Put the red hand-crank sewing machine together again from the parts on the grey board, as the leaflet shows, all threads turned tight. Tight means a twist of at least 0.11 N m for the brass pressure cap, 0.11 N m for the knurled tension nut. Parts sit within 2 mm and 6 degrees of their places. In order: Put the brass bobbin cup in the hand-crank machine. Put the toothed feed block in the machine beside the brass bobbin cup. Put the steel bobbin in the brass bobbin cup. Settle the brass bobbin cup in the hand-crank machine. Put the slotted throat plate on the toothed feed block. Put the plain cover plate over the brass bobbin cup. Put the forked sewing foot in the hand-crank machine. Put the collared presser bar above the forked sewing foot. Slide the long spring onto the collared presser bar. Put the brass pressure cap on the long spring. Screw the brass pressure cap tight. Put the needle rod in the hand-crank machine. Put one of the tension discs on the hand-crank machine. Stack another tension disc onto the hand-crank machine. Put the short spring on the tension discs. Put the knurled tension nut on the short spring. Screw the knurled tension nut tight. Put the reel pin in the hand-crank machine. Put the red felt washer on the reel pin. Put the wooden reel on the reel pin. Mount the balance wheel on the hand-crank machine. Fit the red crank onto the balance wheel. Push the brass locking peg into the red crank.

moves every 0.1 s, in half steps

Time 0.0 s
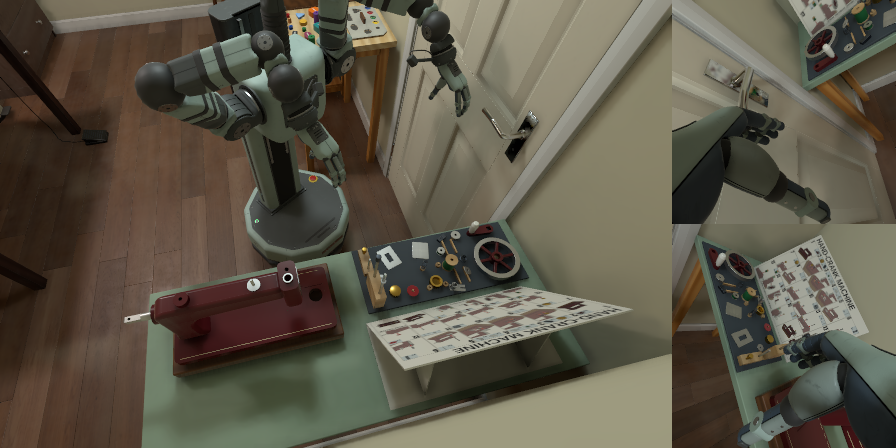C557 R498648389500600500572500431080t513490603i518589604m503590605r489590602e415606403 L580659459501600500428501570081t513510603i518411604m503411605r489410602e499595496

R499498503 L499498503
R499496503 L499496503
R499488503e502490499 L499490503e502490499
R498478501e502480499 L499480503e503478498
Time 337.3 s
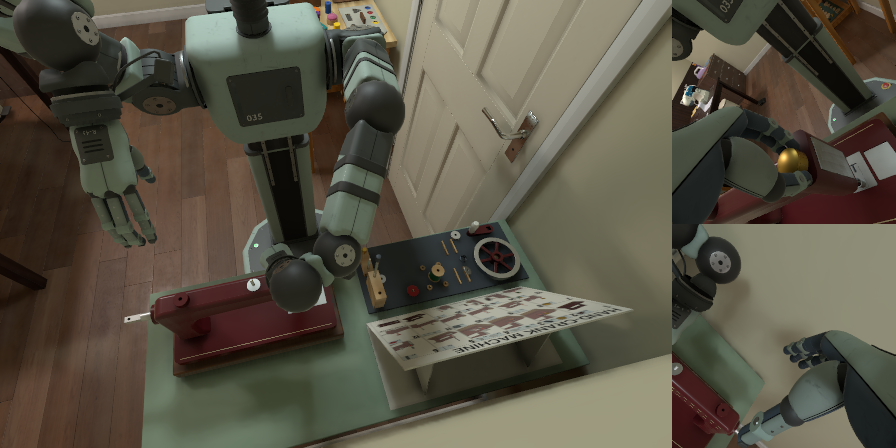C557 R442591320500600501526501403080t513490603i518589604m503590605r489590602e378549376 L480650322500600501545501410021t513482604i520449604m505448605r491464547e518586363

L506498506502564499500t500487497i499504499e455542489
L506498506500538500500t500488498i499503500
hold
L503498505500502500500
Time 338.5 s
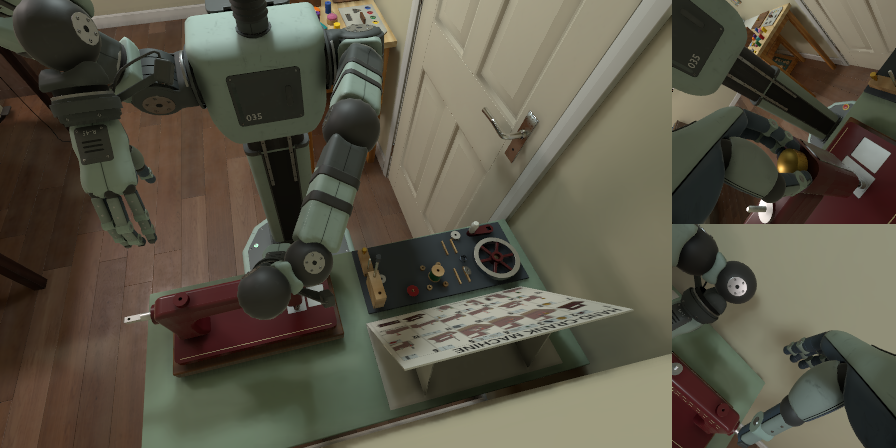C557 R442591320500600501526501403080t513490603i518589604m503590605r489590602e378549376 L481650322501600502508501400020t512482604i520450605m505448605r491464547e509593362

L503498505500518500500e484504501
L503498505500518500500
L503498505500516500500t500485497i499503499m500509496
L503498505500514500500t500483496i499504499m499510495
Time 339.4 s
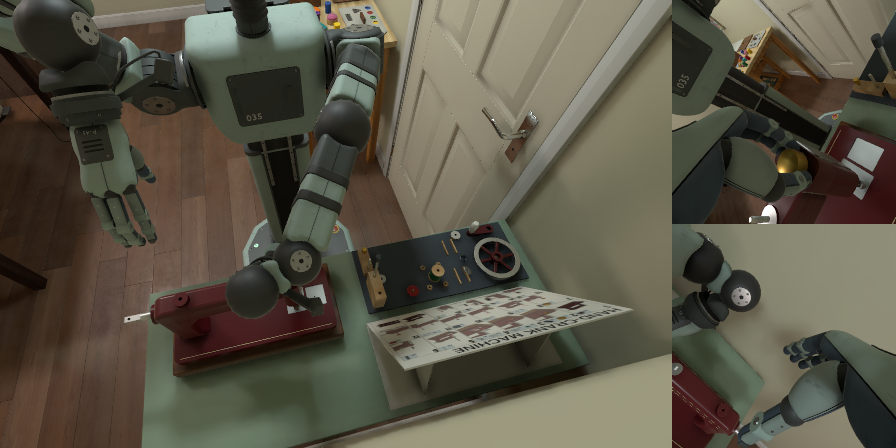C557 R442591320500600501526501403080t513490603i518589604m503590605r489590602e378549376 L481650322501600502493502400020t512482604i520450605m505448605r491464547e505594362

L503498505500504500500
L503498505500510500500
L503498505500514500500e488496503
L503498505500516500500
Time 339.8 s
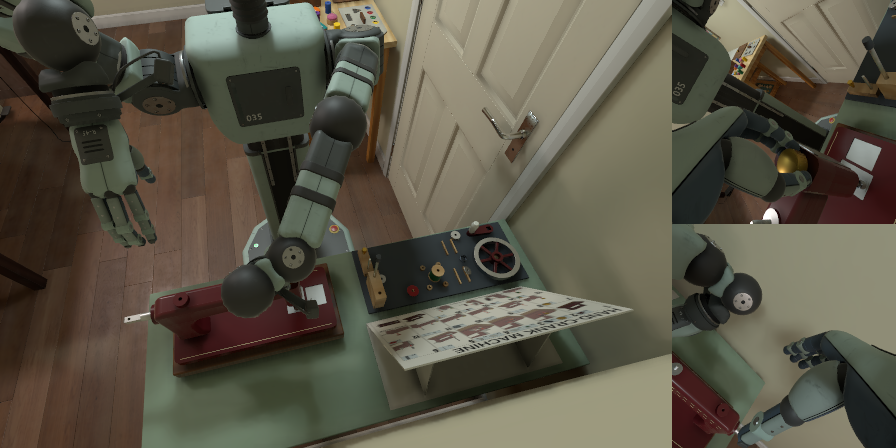C557 R442591320500600501526501403080t513490603i518589604m503590605r489590602e378549376 L481650322502600502485502401020t512482604i520450605m505448605r491464547e504592362

L503498505500518500500
L503498505498520501500
L503498505498520501500
L503498505500518500500t499487497i500502500m500509496
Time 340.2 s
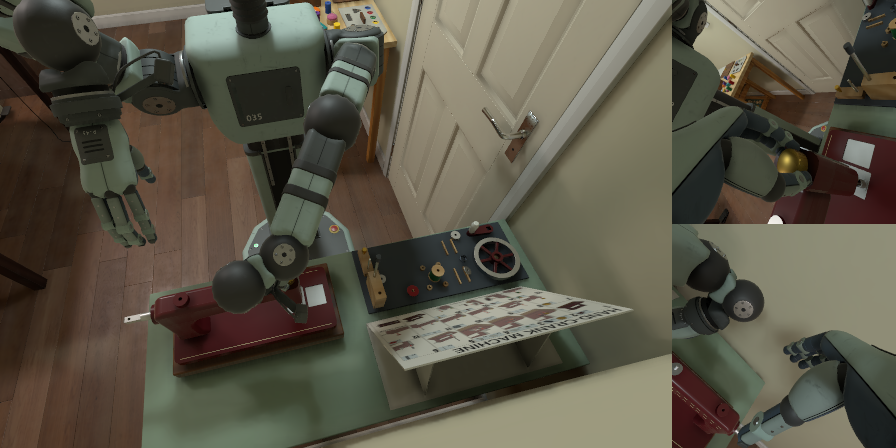C557 R442591320500600501526501403080t513490603i518589604m503590605r489590602e378549376 L481650322501600501471502404020t512482604i520450605m505448605r491464547e501592363

L503498505500516500500
L504498507500512500500t500485496i500503499
L504498507500506500500
Li499502499m500509496
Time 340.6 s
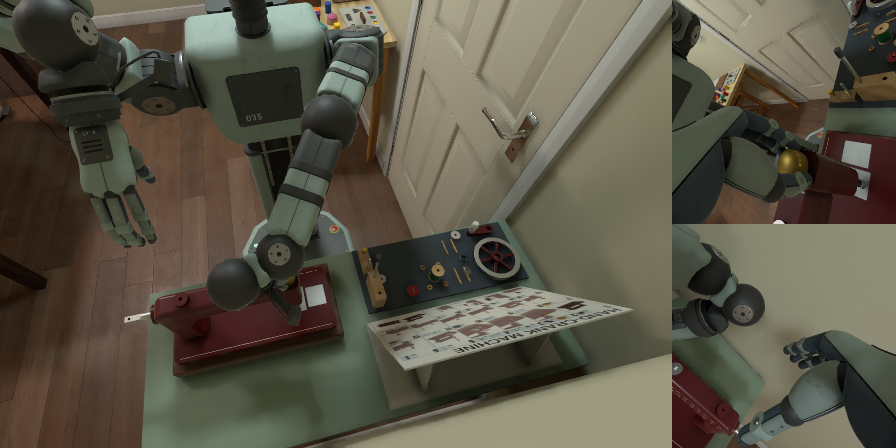C557 R442591320500600501526501403080t513490603i518589604m503590605r489590602e378549376 L481650322502600501464502407020t512483604i520451605m505449605r491464547e500593363

L504498507t500482495i499502499m500510495
Lt500481495i499503499
L503498505
hold
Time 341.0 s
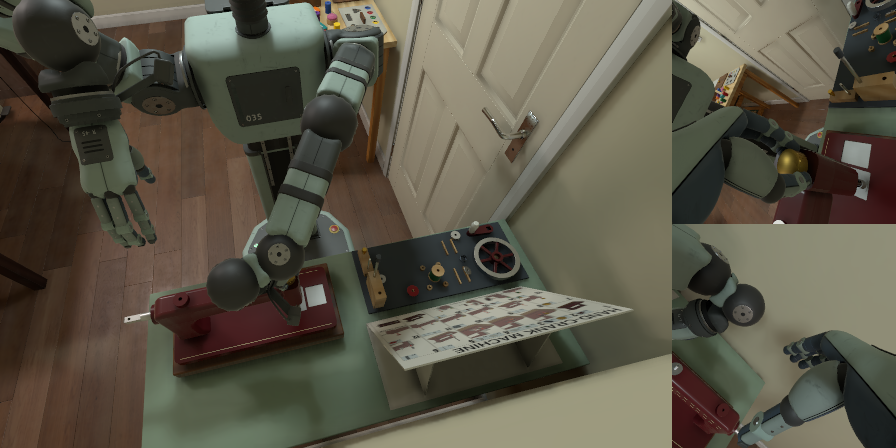C557 R442591320500600501526501403080t513490603i518589604m503590605r489590602e378549376 L481650322502600501464502407020t512482604i520450605m506448605r491464547e500593363

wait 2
Lt501482495
Lt500491499i500501500m499505498
Lt500501500i500499500m500501500
Lm500499500
Li500499500
Lt500500499i500499500m500499500
Lt500501500i500498500m500498500
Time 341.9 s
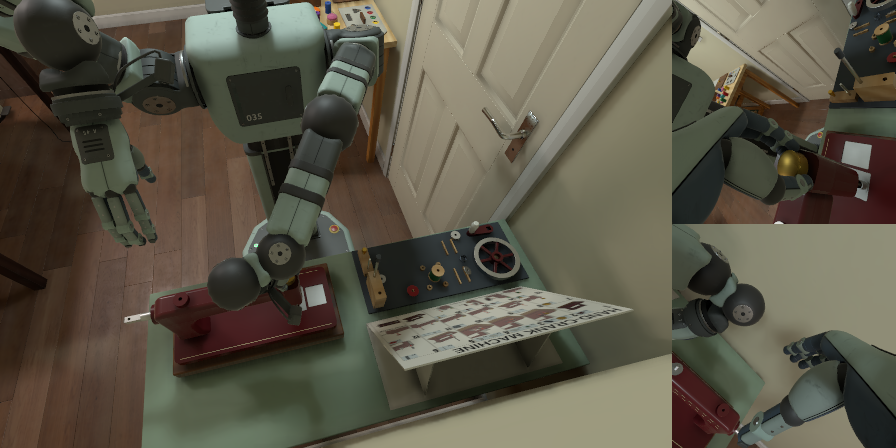C557 R442591321500600500526501403080t513490603i518589604m503590605r489590602e378549376 L482650322502600501464502407025t511485604i520449605m506447605r491464547e500593363

Lt500504500i500494500m500494500r500500501
Lt501506500i500488500m500489500r500501504
Lt501504500i500489500
Lt501501500i500492500r500501505
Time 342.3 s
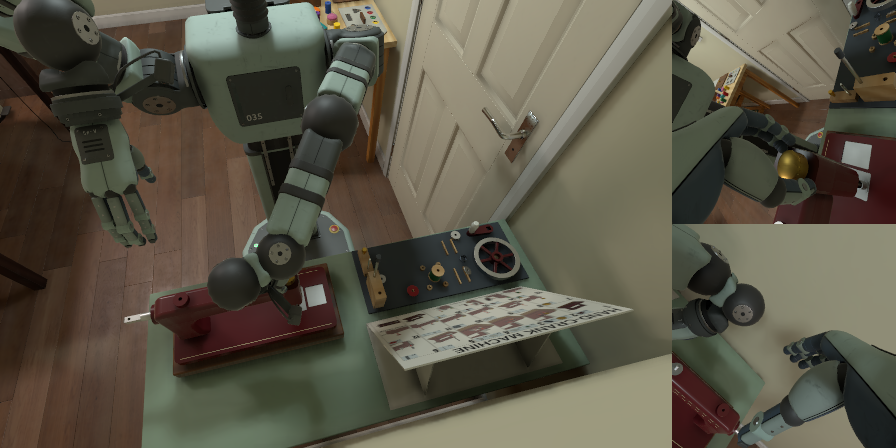C557 R442591321500600501526501403080t513490603i518589604m503590605r489590602e378549376 L482650322502600501464502407040t512490604i520438605m506437605r491465551e500593363

Lt501498501r501501504
Lt501497501r501501504
L499496503498500501500t500496500
L497494502497500502500
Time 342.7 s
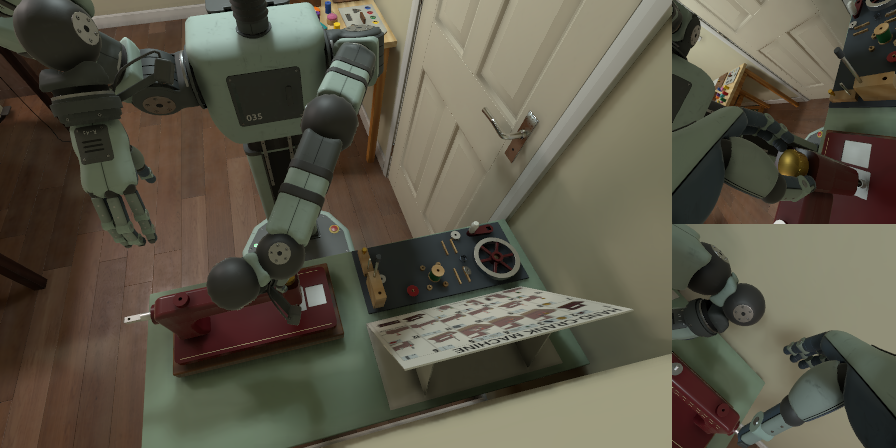C557 R442591320500600501526501403080t513490603i518589604m503590605r489590602e378549376 L481649322501600501464501407038t513487605i520436605m506436605r492466555e500593363

L496494501496492501500
L498496501497480499500
L501498502498470501500
L502500503500466500500
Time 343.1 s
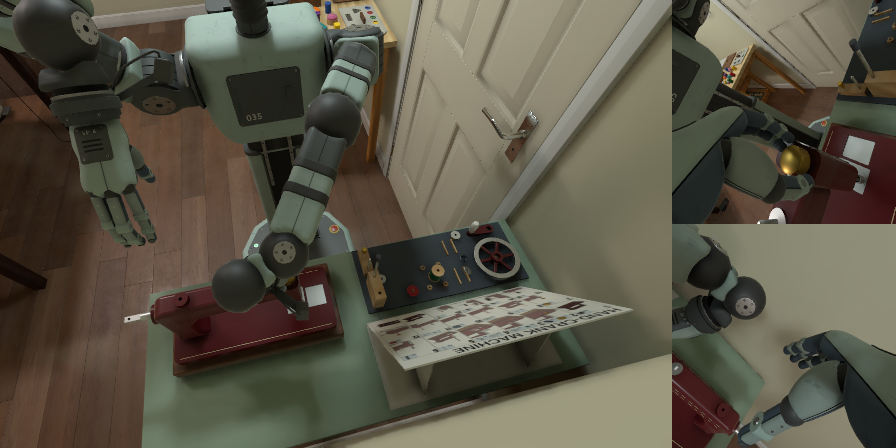C557 R442591321500600500526501403080t513490603i518589604m503590605r489590602e378549376 L480649321501600499481499402037t512486604i520436605m506436605r492466555e502592363

L502498503500476500500
hold
hold
Lm500501500
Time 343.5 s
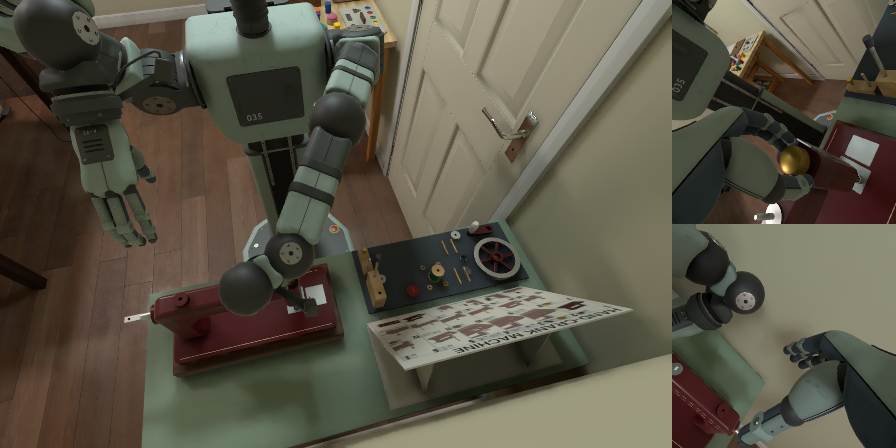C557 R442591321500600501526501403080t513490603i518589604m503590605r489590602e378549376 L480649321501600499488499401037t512486604i520436605m506436605r492466555e503591363

Lt500497500i500503500m500504500
Lt500496500i500504500m500505500
Lt500496500m500505500
Lt500496500i500504500m500505500
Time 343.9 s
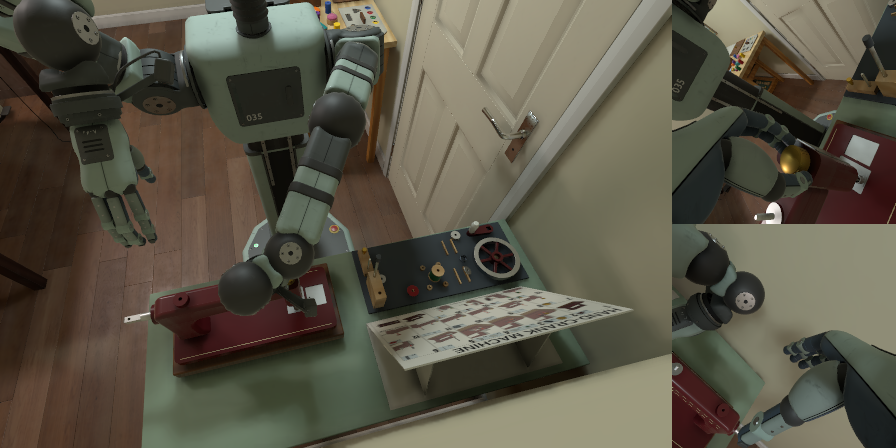C557 R442591320500600500526501403080t513490603i518589604m503590605r489590602e378549376 L480649321501600499488499401029t512482604i520440605m506441605r492466555e503591363

Lt500496500i500504500m500505500
Lm500505500
Lt500496500i500504500m500500499
Lt500501500m500500499
Li500503500
Lt500496499i500501500m500503499
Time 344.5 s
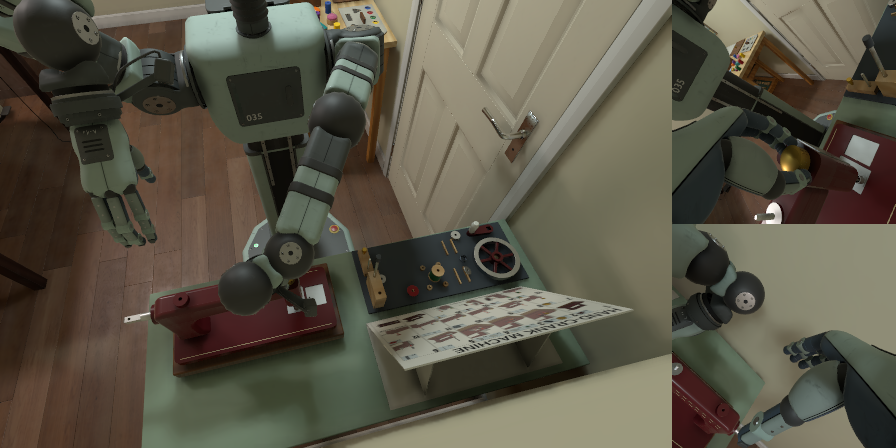C557 R442591321500600500526501403080t513490603i518589604m503590605r489590602e378549376 L480649321501600499488499401023t513480604i520444605m506443605r492466555e503591363

Lt501488497i499504499m499506498r500500498
Lt501485497i499505499m499507498
Lt501487497r500500497
Li499506498m500507498
Lt501488497r500500498
Lt501487497r500500498
Lr500500498
